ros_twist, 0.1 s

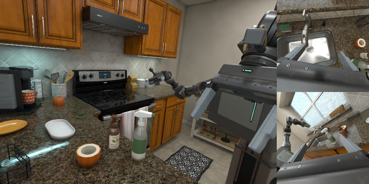R 403 -432 317, 53 84 -7, 75 -51 -42, 110. L 586 322 369, 53 7 -85, 12 -99 0, 110. Base. Camera 815 517 480, -30 -93 -23, -96 29 8

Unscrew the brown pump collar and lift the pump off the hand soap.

right_twist: {linear: {x: 0.000, y: 0.000, z: 0.000}, angular: {x: 0.00, y: 0.00, z: 0.00}}
right_gripper: {position: 0.110}
left_twist: {linear: {x: 0.000, y: 0.000, z: 0.000}, angular: {x: 0.00, y: 0.00, z: 0.00}}
left_gripper: {position: 0.110}
cmd_vel: {linear: {x: -0.027, y: 0.000}, angular: {z: -0.04}}
